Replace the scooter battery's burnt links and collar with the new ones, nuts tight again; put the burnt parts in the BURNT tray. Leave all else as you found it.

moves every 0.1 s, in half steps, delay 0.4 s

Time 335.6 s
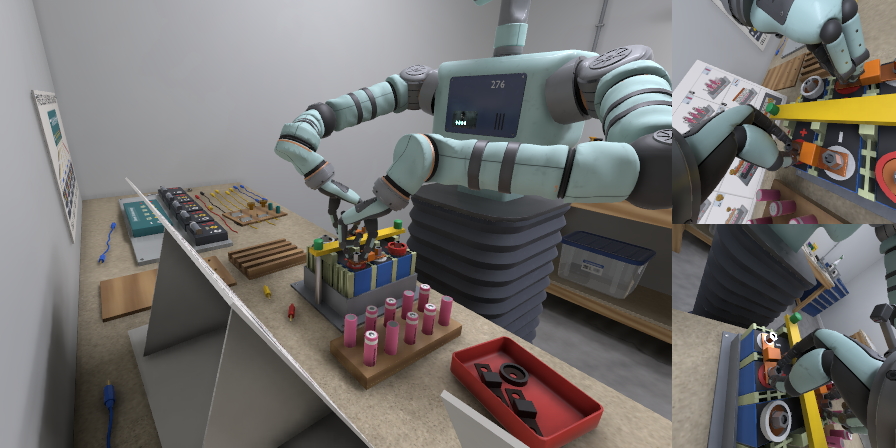C520 R512565416501600500600499503004t513528604i513553605m506536561e495512486 L516566387501600500600499503004t512473605i513448606m505464562e604518350

R500498502500500502500t501513496i502488496m500500497 L500496502t502489496i502508497m500500497
Ri502488496 L500496502t501491497i501506498m500500497
Rm500500497 Lt501493498i501504499
Li500505499m500500497
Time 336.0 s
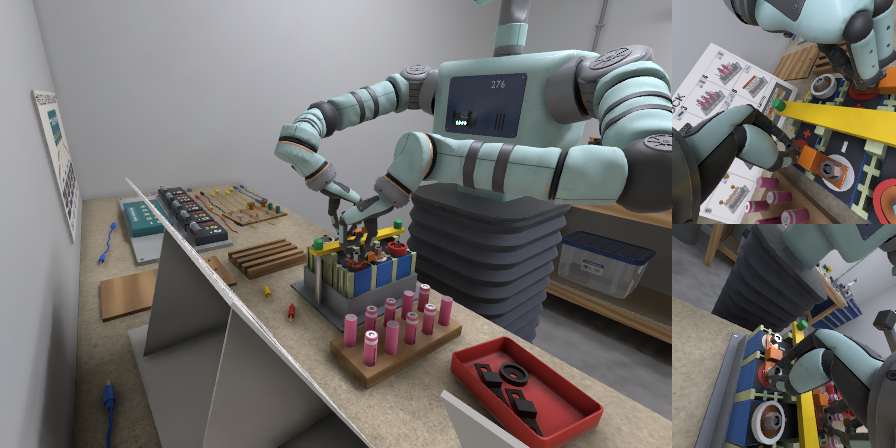C520 R512565416501600500599499513003t512528604i513552605m506536562e496512481 L516565387500600500599500513002t512472604i513451605m505463560e603520351

Rt502511496m500500497
R500498502 Lt501490497i501507497m500500498
Lt501492498i501505498m500500498
Rm500500497 Lt501493498m500500498
Lm500499498
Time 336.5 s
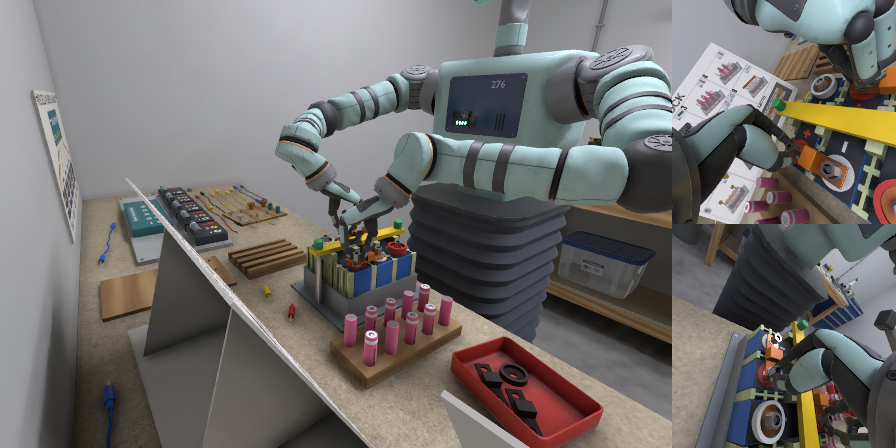C520 R512565416500600500599500514001t512530604i513551605m506537558e496512481 L516565387500600500599500513003t512472604i513451605m506463557e603520351

Li500504499
Le500510504
Ri502488496m500501499 Le507540518
L500496504t501491497i501506498e511568534
Lt502489497i502508498e512580546
